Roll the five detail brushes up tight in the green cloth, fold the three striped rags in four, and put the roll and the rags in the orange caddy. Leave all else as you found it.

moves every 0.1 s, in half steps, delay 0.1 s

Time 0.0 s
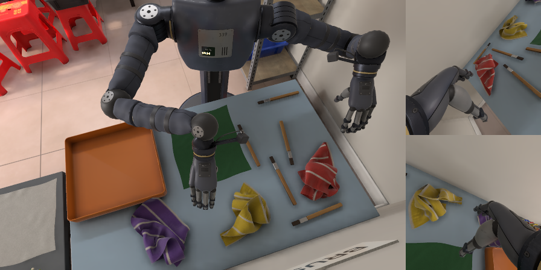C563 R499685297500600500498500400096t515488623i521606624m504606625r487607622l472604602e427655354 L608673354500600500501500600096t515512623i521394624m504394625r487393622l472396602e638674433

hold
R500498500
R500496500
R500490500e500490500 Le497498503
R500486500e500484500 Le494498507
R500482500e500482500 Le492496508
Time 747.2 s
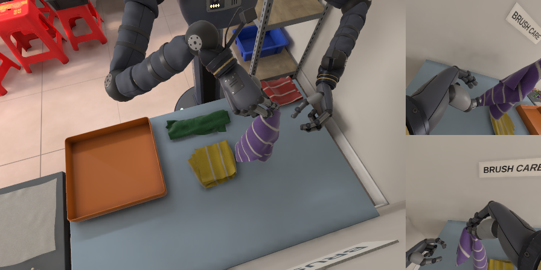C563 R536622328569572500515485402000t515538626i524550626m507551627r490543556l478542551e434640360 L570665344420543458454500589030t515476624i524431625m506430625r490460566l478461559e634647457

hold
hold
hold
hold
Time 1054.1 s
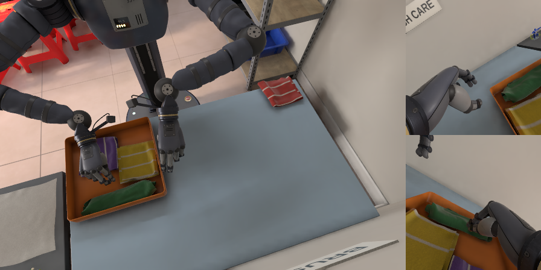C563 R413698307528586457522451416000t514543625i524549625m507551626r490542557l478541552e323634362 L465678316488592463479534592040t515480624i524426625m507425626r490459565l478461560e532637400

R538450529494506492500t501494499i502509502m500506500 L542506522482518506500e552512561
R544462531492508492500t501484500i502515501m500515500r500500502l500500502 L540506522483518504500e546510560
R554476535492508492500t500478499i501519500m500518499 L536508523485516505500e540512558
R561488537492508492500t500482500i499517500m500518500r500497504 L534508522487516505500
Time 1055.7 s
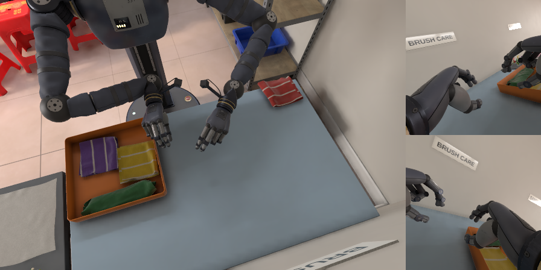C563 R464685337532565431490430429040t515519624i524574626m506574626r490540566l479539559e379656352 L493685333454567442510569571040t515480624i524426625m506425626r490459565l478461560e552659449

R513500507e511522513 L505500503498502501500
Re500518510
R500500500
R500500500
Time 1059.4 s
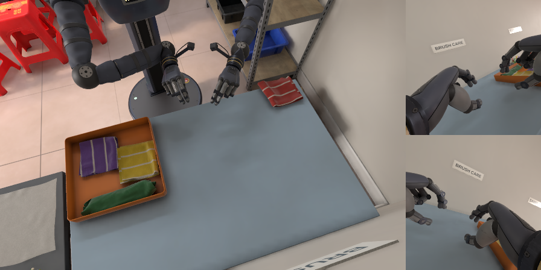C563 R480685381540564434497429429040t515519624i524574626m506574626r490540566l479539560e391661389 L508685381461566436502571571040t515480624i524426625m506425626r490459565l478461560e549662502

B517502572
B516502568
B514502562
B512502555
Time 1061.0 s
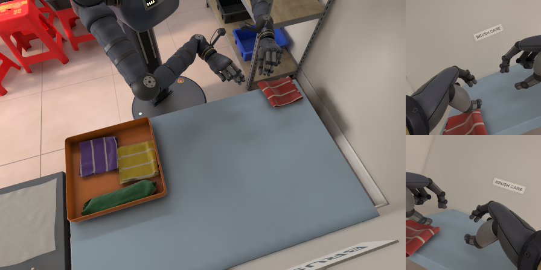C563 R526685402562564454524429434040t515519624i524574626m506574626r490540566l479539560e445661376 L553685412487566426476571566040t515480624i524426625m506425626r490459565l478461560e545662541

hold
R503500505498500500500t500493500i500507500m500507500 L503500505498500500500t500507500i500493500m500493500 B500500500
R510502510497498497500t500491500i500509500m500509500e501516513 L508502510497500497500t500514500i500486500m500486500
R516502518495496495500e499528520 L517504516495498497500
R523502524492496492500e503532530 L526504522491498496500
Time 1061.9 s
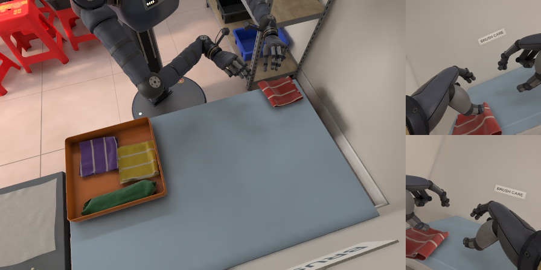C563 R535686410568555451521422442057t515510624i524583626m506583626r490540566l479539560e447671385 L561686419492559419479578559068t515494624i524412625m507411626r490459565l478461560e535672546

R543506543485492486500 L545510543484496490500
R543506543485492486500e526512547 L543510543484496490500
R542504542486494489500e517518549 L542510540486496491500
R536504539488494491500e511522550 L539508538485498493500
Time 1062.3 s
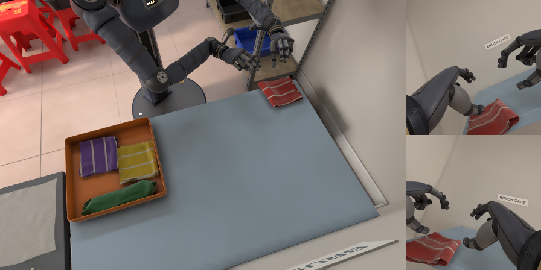C563 R545687419575542449516414452057t515510624i524583626m506583626r490540566l479539560e451676396 L571688428499549413484586548068t515495624i524412625m507411626r490459565l478461560e526680547

R530504530490494491500e504520544 L530506530487498493500
R524504522492496492500e500518537 L522506521493498494500
R513502513e498514526 L514504511497498497500
R506502508499498498500e495510513 L509500506496498499500
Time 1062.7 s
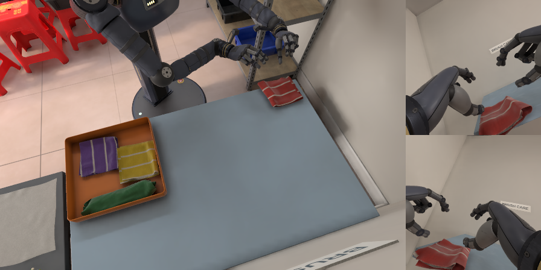C563 R552687426579533449512409460058t515510624i524583626m506583626r490540566l479539560e453680406 L578689435503541409488591540068t515495624i524412625m507411626r490459565l478461560e523684545

L503500503498500500500
hold
hold
hold
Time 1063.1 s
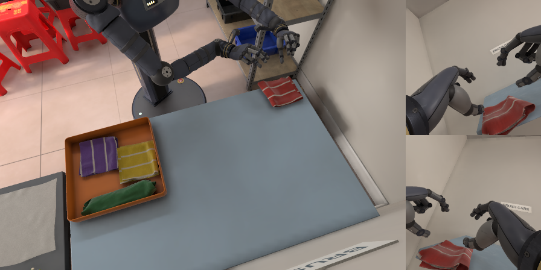C563 R553688427580532450512409461058t515510624i524583626m506583626r490540566l479539560e452681408 L579689436503539408488591539068t515495624i524412625m507411626r490459565l478461560e523684545

hold
R500504500 L498504500
R500516500e500518500 L498516500e500516500
R500534500e498536500 L500534500e500536500
R500546498e498546500 L500546500e499546498
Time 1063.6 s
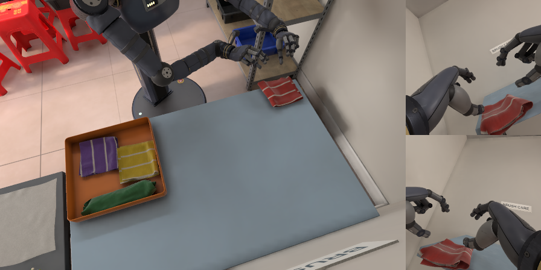C563 R553690427580532450512409461058t515510624i524583626m506583626r490540566l479539560e452683408 L579692436503540408488591539068t515495624i524412625m507411626r490459565l478461560e523685545

R500552500e500544502 L500552498e497546495
R498550500e500542502 L500548500e499544498
R500542500e500542500 L500542500e500540500
R500534500e500540498 L500534500e501538502
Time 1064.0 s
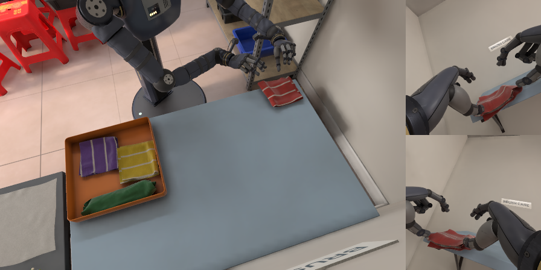C563 R553701427580532450512409461058t515510624i524583626m506583626r490540566l479539560e452692408 L579703436503539408488591539068t515495624i524412625m507411626r490459565l478461560e522695544

R500522500e501534494 L500522500e503532505
hold
hold
hold
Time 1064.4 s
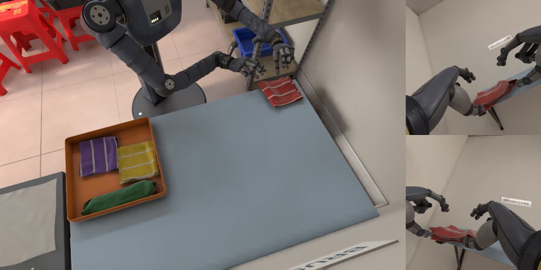C563 R553705427580532450512409461058t515510624i524583626m506583626r490540566l479539560e452699408 L579707436503540408488591539068t515495624i524412625m507411626r490459565l478461560e523702545

hold
hold
R500504500 L500504498
R502508499e492510508 L501508496
R505514495e489514512 L502516492
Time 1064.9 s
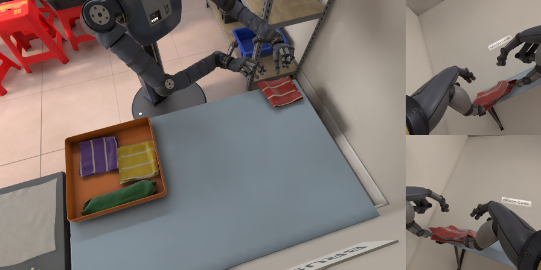C563 R553705427580532450512409461058t515510624i524583626m506583626r490540566l479539560e452699408 L579707436503540408488591539068t515495624i524412625m507411626r490459565l478461560e523702544

R508522494e491510512 L502522490
R509526490e497506512 L503526488
R511528488498500501500 L504528484
R513522487 L504524481
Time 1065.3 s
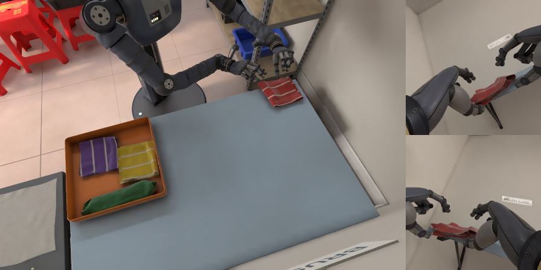C563 R554710425580532450512409461058t515510624i524583626m506583626r490540566l479539560e451701411 L580711434503539408488591539068t515495624i524412625m507411626r490459565l478461560e522703541

R514514483 L505516479
R515506479 L506508475
R518502477 L508504473
R515500479 L508500475
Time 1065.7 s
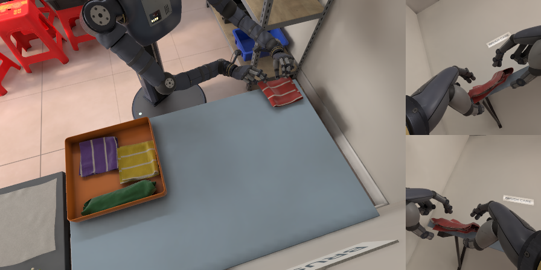C563 R558713422580532449512408462058t515510624i524583626m506583626r490540566l479539560e452700411 L581715429503539408488591539068t515495624i524412625m507411626r490459565l478461560e523705535

R512498482 L505500479
R509498488 L504500484
R506498493 L502498490
hold
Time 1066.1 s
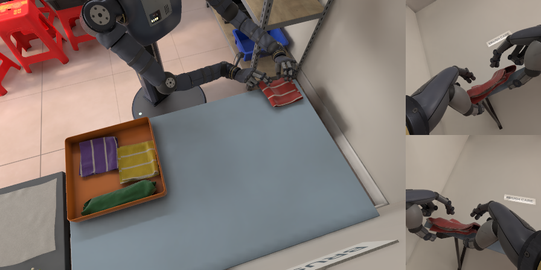C563 R561713418580532449512408462058t515510624i524583626m506583626r490540566l479539560e453699411 L582716424503539408488591539068t515495624i524412625m507411626r490459565l478461560e525705531

hold
hold
L500498500i500501500m500501500
R498498500t500502500m500499500 L500496502t500497500i500503500m500503500
R500494500t500507500i500498500m500497500r500500499l500500499 L500490502t501495500l501500499
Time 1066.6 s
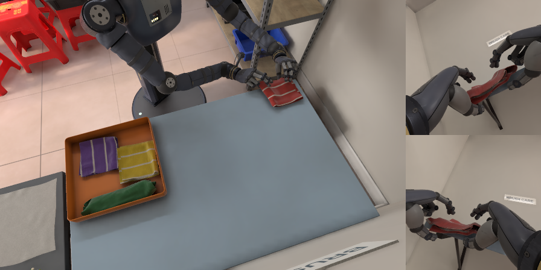C563 R561713418580532449512408462057t515510624i524583626m506583626r490540566l479539560e453699411 L582715424503540408488591539068t515495624i524412625m507412626r490459565l478461560e525705531

R500492500502500500500t500504500i500497500r499500500l500499500 L500488502t500497500i500504500m500503500l501500500
R500490502t500504500i500498500r499500500 L500486502500498500500t500497500
R500490500t500508499i500496499m500495499r500500498l500500498 L500486502t500493500i500505500m500505499r500500499l500499499
R500490500t500501500i500499500m500498500r501500500l500501500 L500486502t501500500i500501500m500502500r500500501l500499500
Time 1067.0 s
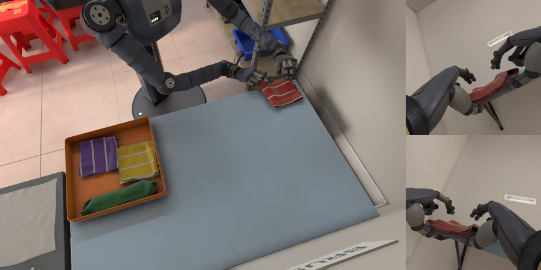C563 R561711418580533450513409461050t515515624i524581626m506580626r490540566l479539560e453699410 L582713424504540408488591539060t515490624i524416625m506415626r490459565l479461560e525704532

R500490500t500506499i500496499m500496499r500500499l500501499 L500486502t500495500i500503500m500503500r500501500l500500499
R500492502t500499500i500499500m500499500r500500501l500500501 L498488501t500498500i500503500m500503500r500500501l500500501
R500492502t500505500i500497500m500497500r500500499l501500500 L498488501t500498500i500501500m500501500
R500492502t500500501i500498500r500500501l501499501 L500488502t500493499i500504500m500504499r500500499l500500499
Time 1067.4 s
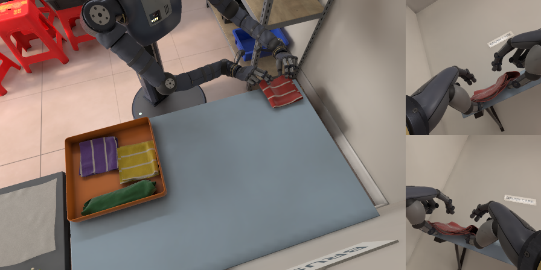C563 R561709418580533449513409461042t515520624i524577625m506576625r490540565l478539559e453699409 L582710425504540408488591539051t515486624i523420625m506419625r490460566l479461559e526704534

R500492500t500502500 L500490502t500496500i500505500m500505500r500500501l501500500
R500494500t500507499i500495500m500496499r500500499l500500498 L500492502t500496500r500500501
R500494500t499500500i500500501m500499500r500500501l500501500 L500492502t500497500i500504500m500504500r500500501l500500501
R502494499t500504500i500498500m500498500r500500499l500500499 L500492500t500497500i500504500m500505500
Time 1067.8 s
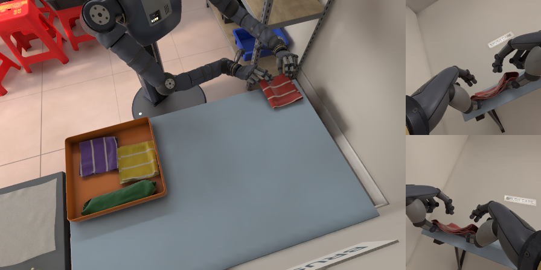C563 R561708418580533450513409461034t515524624i524574625m506573625r490540565l479539559e453698409 L582708425504540408488591539042t515481624i523425625m506424625r490460566l479461559e526703535

R503494495t500498501i500498500r500500501l500500501 L500494498t499500500i501500500m500501500
R504496493t500504499i500496499m500498499 L500494498t500495500i500502500m500503500r500500498l500500499
R502496492t500498500i500498500m500499500 L500496498t500499500i500500501m500501500r500500499l501500500
R502498492 L499496498t500494499i499504500m500503499r500500499l500500499
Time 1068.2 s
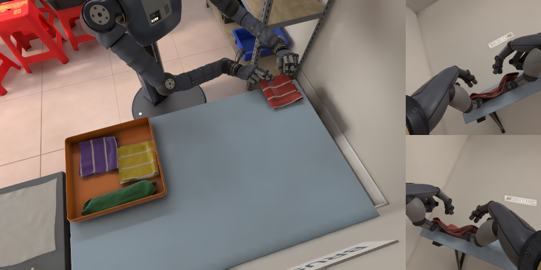C563 R562707417580533450513409461031t515525624i524571625m506572625r490540566l479539559e453698408 L582707425504540408488591539036t515478624i524427625m506427625r490460566l478461559e526702535

R502498492 L499496498t499500500i500501500m500501500r500500501l500500501
Lt500501500
hold
R500500500
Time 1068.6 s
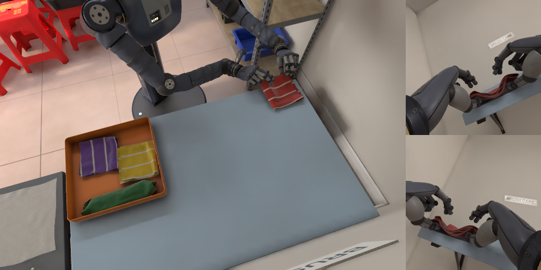C563 R562706416580533450513409461033t515523624i524571625m506571625r490540566l479539559e453698408 L582706425504540408488591539034t515478624i524428625m506429625r490460566l478461560e527702535

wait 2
Rt500504500i500495500m500496500 Lt500496500i500505500m500504500
hold
Rt500504500i500495500m500495500 Lt500496500i500505500m500504500
Rt500504500i500495500m500495500 Lt500496500i500505500m500504500
Ri500495500 Li500505500m500504500
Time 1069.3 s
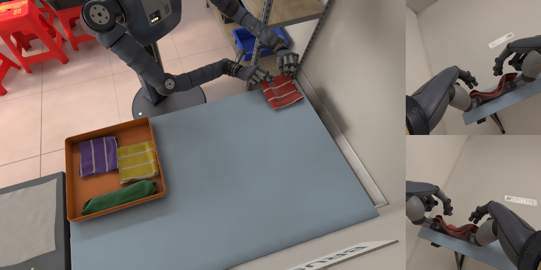C563 R562706416580533450513409461026t515526624i524566625m506567625r490540566l479539559e453698408 L582706425504540408488591539027t515475624i524433625m506433625r490460566l478461560e527702535

Rt500503500i500495500m500495500 Lt500497500i500505500m500504500
Rt500504500i500495500m500495500 Lt500496500i500505500m500505500
Ri500495500 Li500505500m500504500
Rt500504500i500495500m500495500 Lt500496500i500505500m500505500
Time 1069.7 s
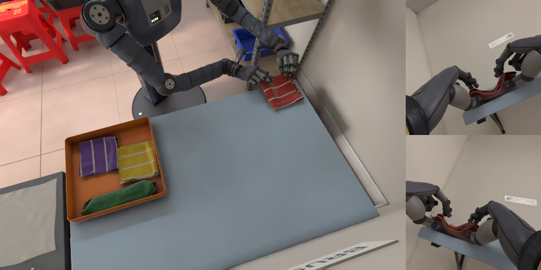C563 R562706416580533450513409461016t515530624i524560626m506562625r490540566l479539559e453698408 L582706425504540408488591539018t515471624i524439626m506437625r490460566l478461560e527702535

Rt500504500i500494500m500495500 Lt500496500i500506500m500505500
Rt500504500i500494500m500495500 Lt499496500i500506500m500505500
Rt500504500i500494500m500495500 Lt499496500i500506500m500505500
Rt500505500i500494499m500495500 Lt500496500i500506499m500505500
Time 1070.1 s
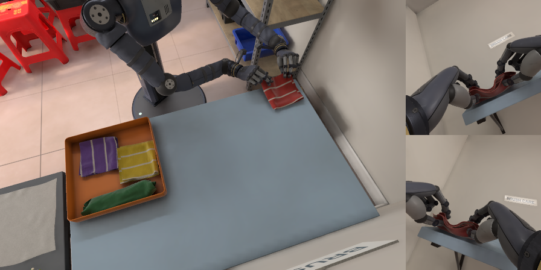C563 R562706416580533450513409461006t515534624i524554626m506556625r490540566l479539559e453698408 L582706425504540408488591539007t515466624i524445626m506444625r490460566l478461560e527702535

Rt500506500i500493498m500495500 Lt500495500i500506499m500505500
Rt500505499m500494499 Lt500494500m500505500
Rt500503499m500493499 Lt500497499m500506499
Rt500511497i497495499m500495498 Lt500493498i498503499m500504498l501500499
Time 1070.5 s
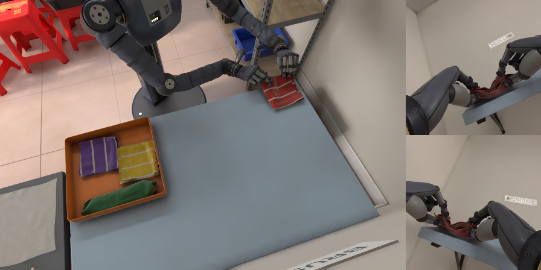C563 R562706416580533450513409461003t515533626i526551626m506553627r490540566l479539559e453698408 L582706425504540408488591539003t515466625i525449626m507447626r490460566l478461560e527702535

Rt501518495i496493498m499494496r500500497l500500498 Lt501486496i497507498m499507497r500500498l501500498
Rt501524492i496491496m499492494l501500497 Lt502479493i497509496m499509495r500500497l501500497
Ri497490496r500500497 Lt502478493i497510496
Rr500500497l501501497 Lr500500497l501500497
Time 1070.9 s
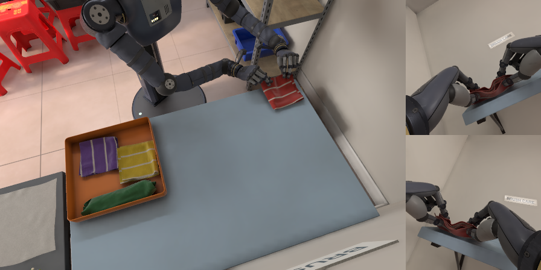C563 R562706416580533450513409461002t515534626i524551626m506551626r490540564l479539558e453698408 L582706425504540408488591539001t514466625i524451625m507448626r490460565l479461558e527702535

Rr500500497 Lm498510495r500500497
Rl500500498 Li497508497l500500498
Rr500500497l500500498 Lr500500497l500500498
Rl500500498 Ll500500498
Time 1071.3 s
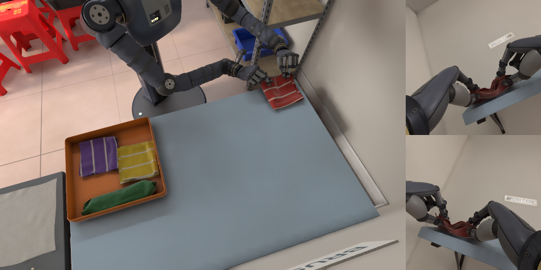C563 R562706416580533450513409461002t516534625i526551626m507552626r490540561l479540555e453698408 L582706425504540408488591539001t515466625i524452625m508449626r490460561l479461555e527702535

Rr500501497l500501498 Lr500499497l500499498
Rl500501498 Lr500499497l500499498
R500496500e503492497 L500496500l500499498
R500484500r499501499l500501499e503480497 L500484500r500499498e499486498
